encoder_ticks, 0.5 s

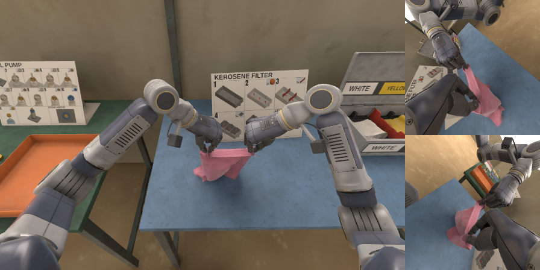R joints 39 54 -43 94 76 -102 -60, 485 -161 177, 21 1 -98, -2 100 0, 0, tips 14 39 125, 16 52 126, 7 45 63, -10 43 56, -22 42 51. L joints 19 65 -58 89 74 -83 -30, 484 -19 178, 11 1 -99, -9 100 0, 0, tips 14 -38 125, 16 -52 126, 6 -45 63, -10 -43 56, -22 -41 51. Torso joints 551. Base. Head 0 45. Camera 116 -1 615, 70 0 -71, 0 -100 0
2497,2663,1562,3113,2918,886,1368,0,14,39,125,16,52,126,7,45,63,-10,43,56,-22,42,51,2267,2789,1392,3057,2890,1099,1706,0,14,-38,125,16,-52,126,6,-45,63,-10,-43,56,-22,-41,51,551,0,0,2048,2047,2561

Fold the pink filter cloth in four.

2530,2696,1551,3136,2958,890,1381,0,17,66,113,22,26,113,7,45,63,-10,43,56,-21,42,51,2255,2822,1398,3066,2908,1092,1718,0,18,-65,114,21,-26,113,6,-45,63,-10,-43,56,-21,-41,51,552,0,0,2048,2046,2561
